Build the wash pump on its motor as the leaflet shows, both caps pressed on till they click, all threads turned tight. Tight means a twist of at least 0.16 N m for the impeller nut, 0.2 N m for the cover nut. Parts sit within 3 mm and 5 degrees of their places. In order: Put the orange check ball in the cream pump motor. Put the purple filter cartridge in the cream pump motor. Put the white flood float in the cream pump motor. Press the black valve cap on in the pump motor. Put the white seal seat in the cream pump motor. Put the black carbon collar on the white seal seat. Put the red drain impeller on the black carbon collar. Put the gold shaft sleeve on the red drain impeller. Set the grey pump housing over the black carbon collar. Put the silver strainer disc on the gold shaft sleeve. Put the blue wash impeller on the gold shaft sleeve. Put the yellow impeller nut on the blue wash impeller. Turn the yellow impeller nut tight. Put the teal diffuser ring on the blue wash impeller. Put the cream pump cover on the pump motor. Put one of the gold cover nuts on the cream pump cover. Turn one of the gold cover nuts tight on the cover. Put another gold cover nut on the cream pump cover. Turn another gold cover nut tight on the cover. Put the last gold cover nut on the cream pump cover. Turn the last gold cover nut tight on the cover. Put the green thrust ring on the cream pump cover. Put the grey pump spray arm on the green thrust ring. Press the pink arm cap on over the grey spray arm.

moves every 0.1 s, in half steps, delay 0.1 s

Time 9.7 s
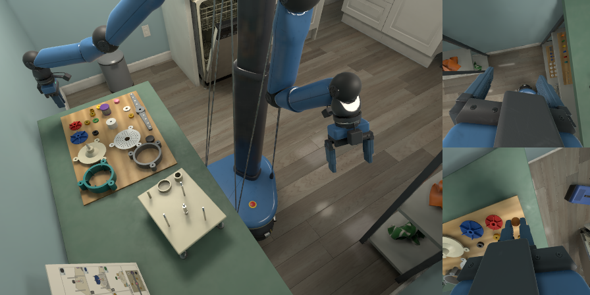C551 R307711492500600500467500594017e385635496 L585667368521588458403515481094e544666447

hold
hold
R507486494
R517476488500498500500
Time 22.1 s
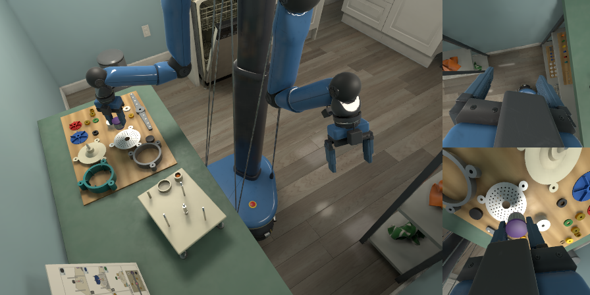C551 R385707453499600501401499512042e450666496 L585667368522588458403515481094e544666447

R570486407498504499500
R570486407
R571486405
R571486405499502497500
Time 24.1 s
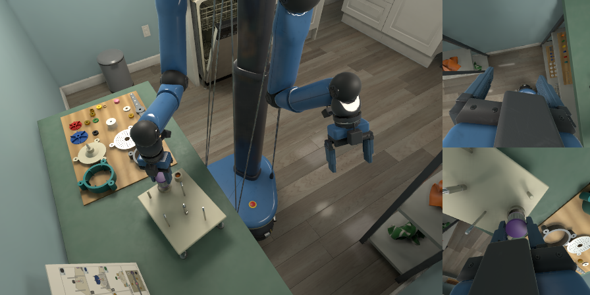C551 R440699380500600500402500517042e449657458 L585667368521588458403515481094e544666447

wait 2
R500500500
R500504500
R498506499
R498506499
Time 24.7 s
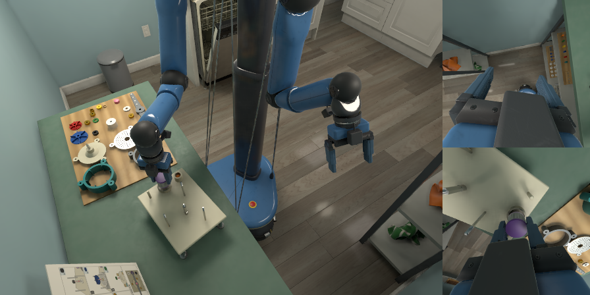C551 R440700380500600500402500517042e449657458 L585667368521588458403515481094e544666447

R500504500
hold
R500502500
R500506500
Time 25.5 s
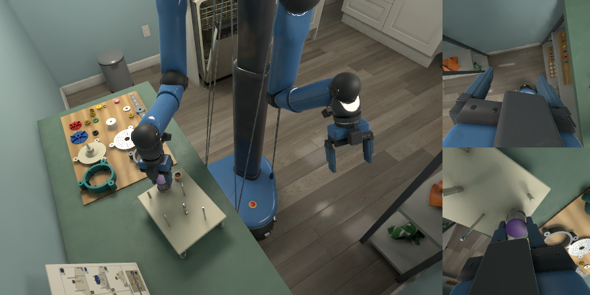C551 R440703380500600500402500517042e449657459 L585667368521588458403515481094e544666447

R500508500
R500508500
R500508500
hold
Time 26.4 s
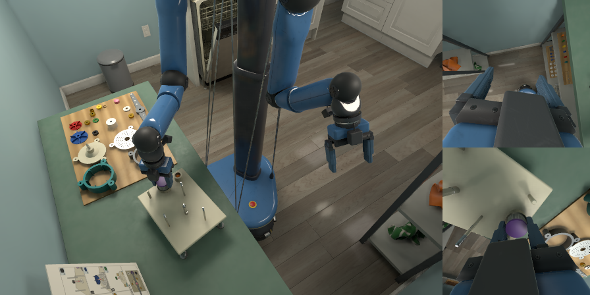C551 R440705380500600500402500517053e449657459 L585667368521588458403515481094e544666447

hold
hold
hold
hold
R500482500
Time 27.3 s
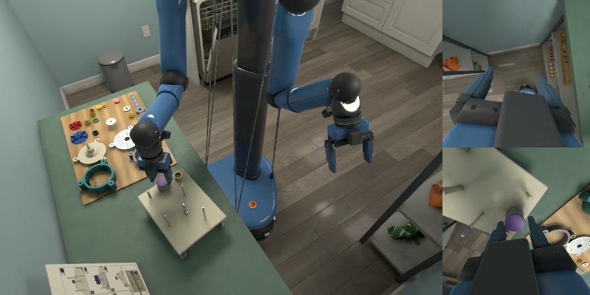C551 R438699383500600500402500517050e448658461 L585667368521588458403515481094e544666447

R436500581
R428512592500498500500
R425518595
R424520597
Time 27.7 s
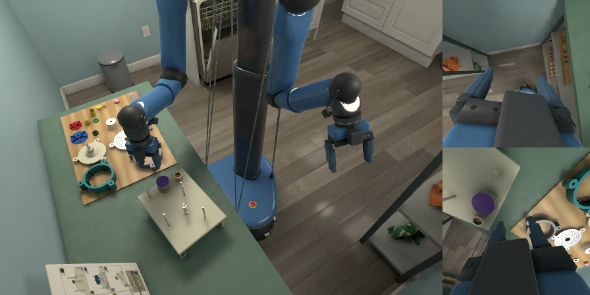C551 R424699400500600499401500516050e446663476 L585667368521588458403515481094e544666447

R425522595502498501500
R426522593502496501500
R423522594501496503503
R422522596
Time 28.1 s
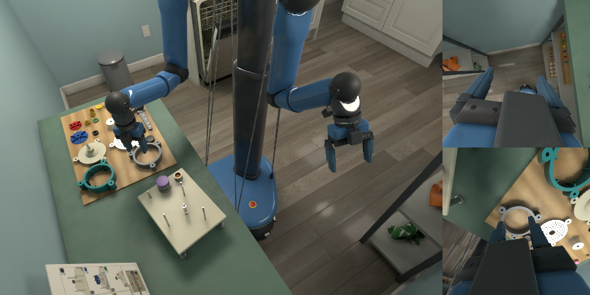C551 R405705424500600500401500514050e448666489 L585667368521588458403515481094e544666447

R424522597502498501500
R423522594
R423522594502498501500
R422522596
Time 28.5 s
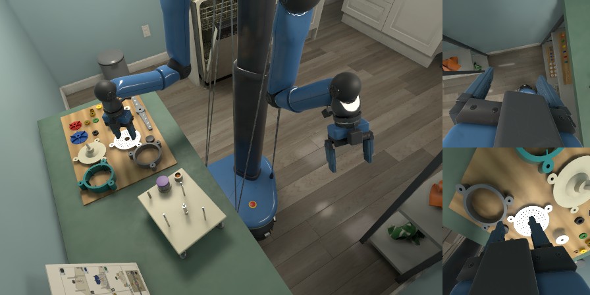C551 R388709445501600500401501512053e449666494 L585667368521588458403515481094e544666447

R423522594501496503500
R426522592
R430520589
R439516575
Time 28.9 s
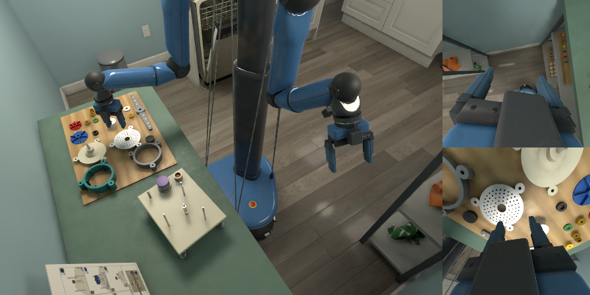C551 R374714463500600500401500511053e446666495 L585667368521588458403515481094e544666447

R451514559502498501500
R466516539
R481514522
R493508510
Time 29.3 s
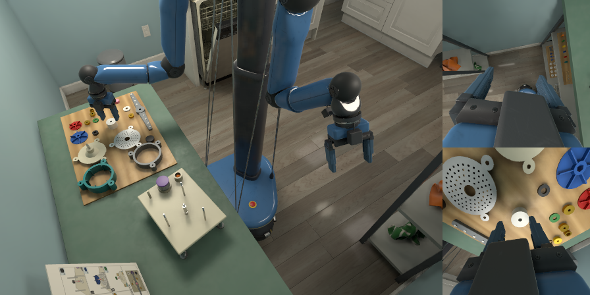C551 R365717474500600500400500510053e442666495 L585667368521588458403515481094e544666447

R499502502
hold
hold
hold
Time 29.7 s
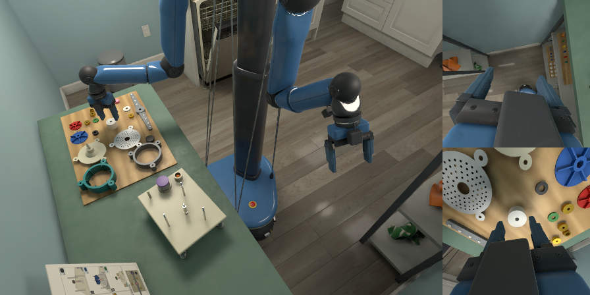C551 R365718475500600500400500510053e442666495 L585667368521588458403515481094e544666447

R496512498
R495524496
R497526496
R499526497
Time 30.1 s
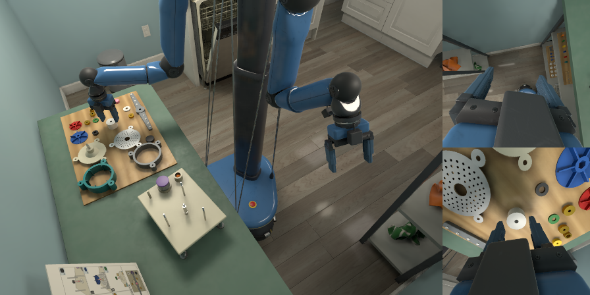C551 R364721474500600500400500510053e441666495 L585667368521588458403515481094e544666447

R500524500
R500520500
hold
R500502500
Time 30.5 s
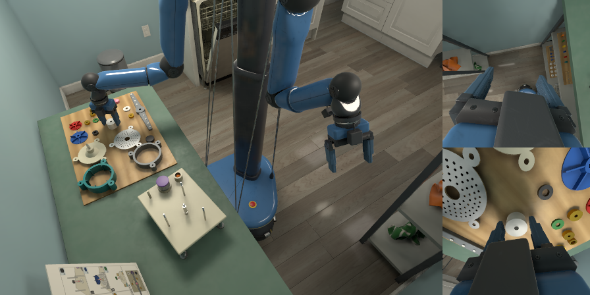C551 R364726474500600500400500510053e441666495 L585667368521588458403515481094e544666447

hold
R502500501500500500481
hold
R500500500
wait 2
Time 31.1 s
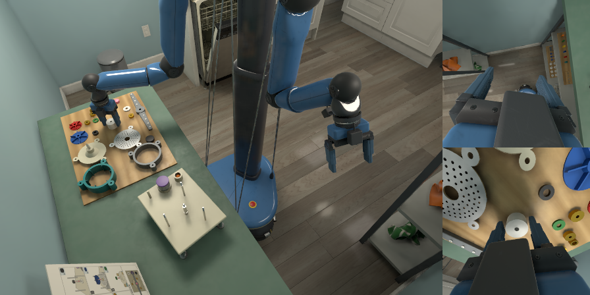C551 R364726474500600500400500510045e441666495 L585667368521588458403515481094e544666447

hold
hold
hold
R503486493
R510474483500500500490
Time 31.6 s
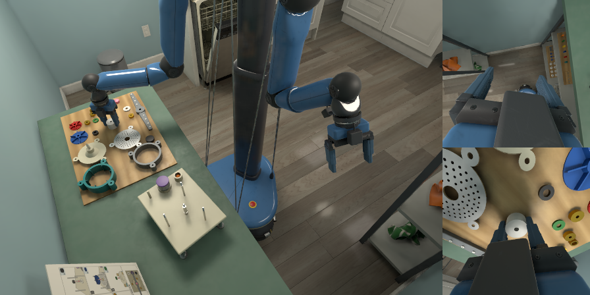C551 R364725474500600500400500510042e442666495 L585667368521588458403515481094e544666447

R524472463
R539476441
R551476420498502499500
R559472406
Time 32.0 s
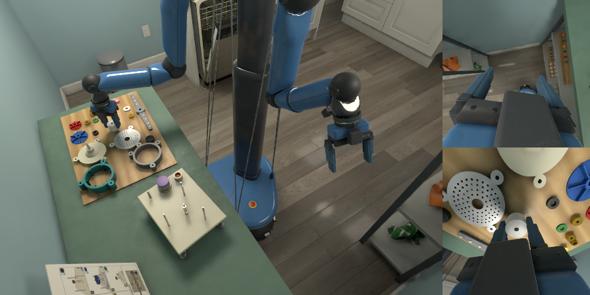C551 R372719461499600500401499510042e445666494 L585667368522588458403515481094e544666447

R562470401500502500500
R562470401
R562470401499502497500
R562470401499504497500
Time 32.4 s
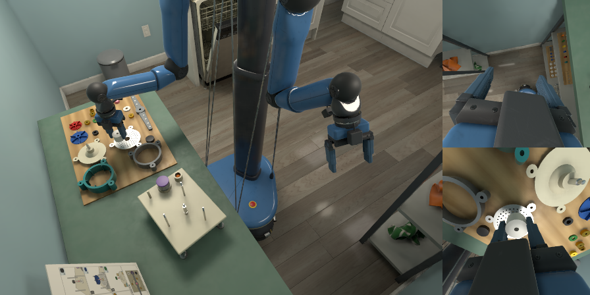C551 R386713440499600501401499512042e446666491 L585667368522588458403515481094e544666447

R560470400
R562470401498502499500
R563470399498504499500
R562470401
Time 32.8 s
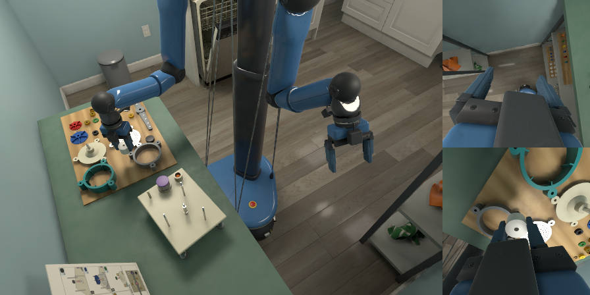C551 R399706418499600501401499514042e443664482 L585667368522588458403515481094e544666447

R560468400
R561468398499502497500
R563470399
R562470401498502499500
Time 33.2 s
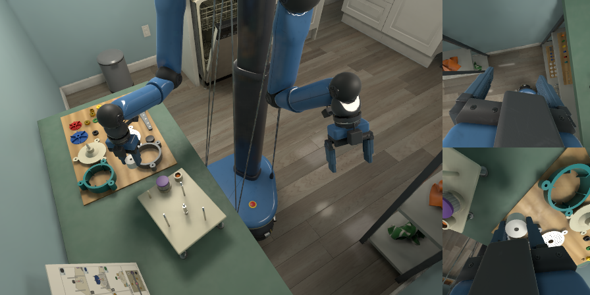C551 R413700395500600501401500516042e442660467 L585667368522588458403515481094e544666447

R557470405
R555474411500502500500
R549482423
R538492438498502499500
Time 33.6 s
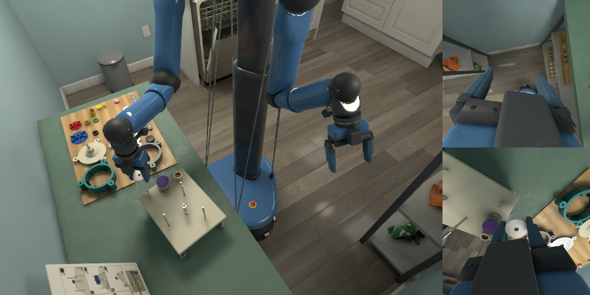C551 R425695376499600501401499517042e443653452 L585667368521588458403515481094e544666447

R525502461
R512508479
R506506492
hold
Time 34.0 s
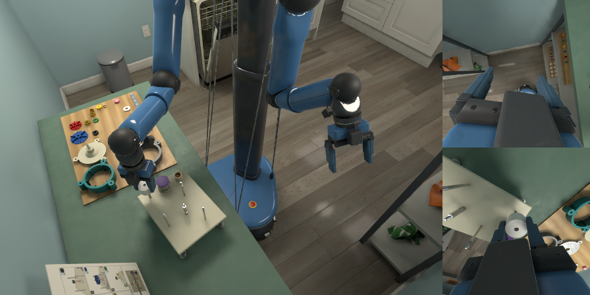C551 R429696370500600500402500518042e444650447 L585667368521588458403515481094e544666447

hold
hold
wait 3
R499502502
R499506502
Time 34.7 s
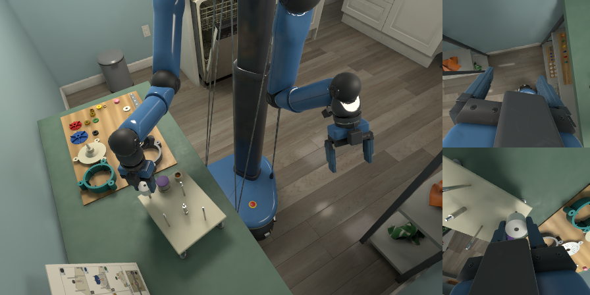C551 R429696370500600500402500518042e444650447 L585667368521588458403515481094e544666447

R500508500
R500510500
R500510500
R500510500
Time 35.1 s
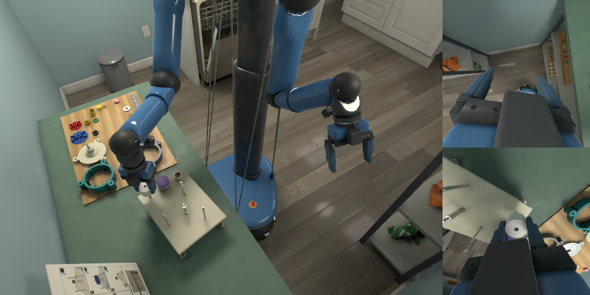C551 R429698370500600500402500518042e444650448 L585667368521588458403515481094e544666447

R500510500
R500510500
R499510502
R500510500
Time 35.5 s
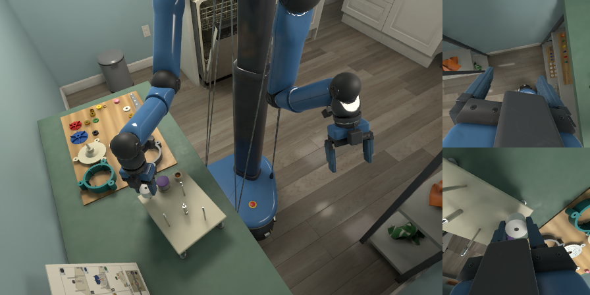C551 R429700370500600500402500518042e444650448 L585667368521588458403515481094e544666447

R500510500
R500508500
R500510500
R502510501
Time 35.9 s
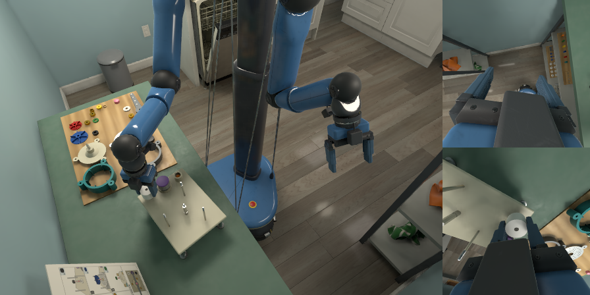C551 R429702370500600500402500518042e444650448 L585667368521588458403515481094e544666447

R500510500
R500510500
R499508502
R499510502
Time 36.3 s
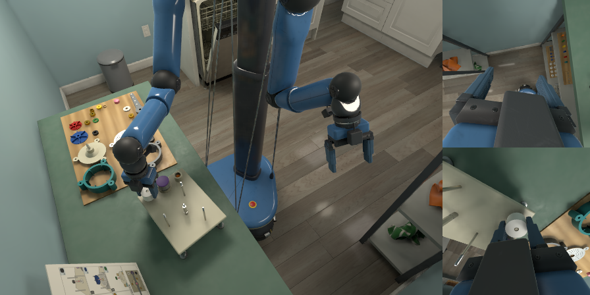C551 R429705370500600500402500518042e444651448 L585667368521588458403515481094e544666447

R500510500
R500510500
R500510500
R500510500
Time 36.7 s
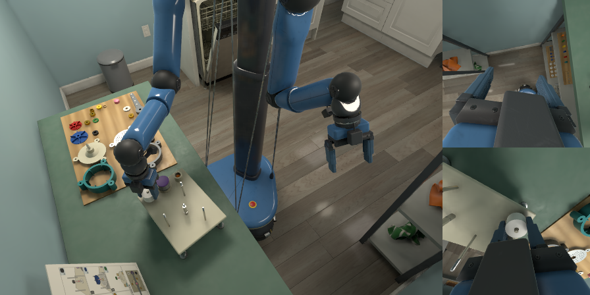C551 R429707370500600500402500518042e444651448 L585667368521588458403515481094e544666447

R500506500
R500502500
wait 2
R500502500500500500510
R500502500500500500508
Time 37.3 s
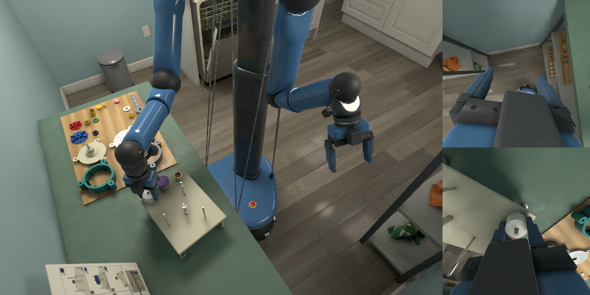C551 R429708370500600500402500518042e444651448 L585667368521588458403515481094e544666447

hold
hold
R500498500
hold
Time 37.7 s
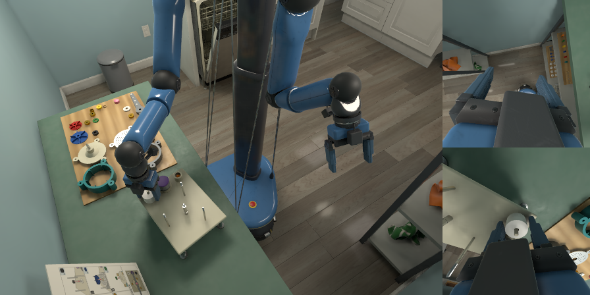C551 R429708370500600500402500518050e444651448 L585667368521588458403515481094e544666447

hold
hold
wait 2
R500482500
R499464502
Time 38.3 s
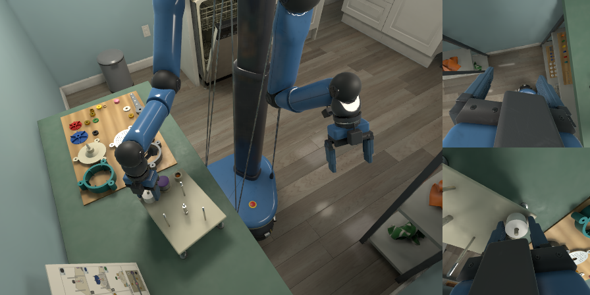C551 R429707370500600500402500518050e444651448 L585667368521588458403515481094e544666447

R498456508
R498456519
R493468543500498500500
R485486570
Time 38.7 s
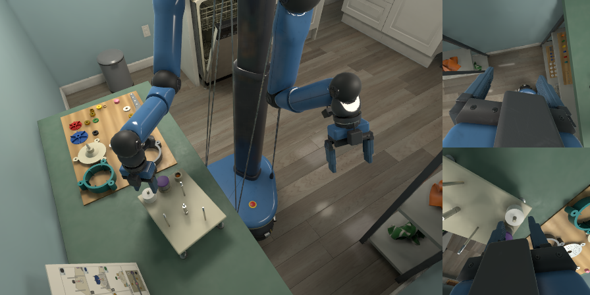C551 R428698374500600500401500517050e444653452 L585667368521588458403515481094e544666447

R479502598500498500500
R475514616
R475526621503496499500
R476536619
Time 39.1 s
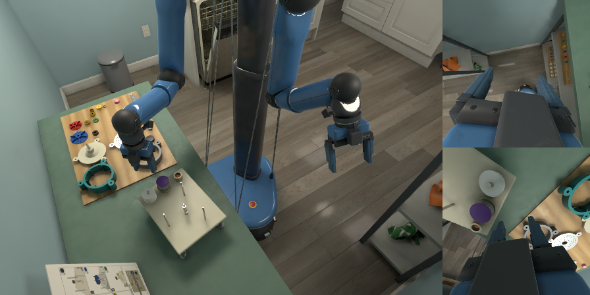C551 R423700398500600500401500515050e446662472 L585667368521588458403515481094e544666447

R476540617502496501500
R477540615
R475540614500496500500
R475540616500496500497
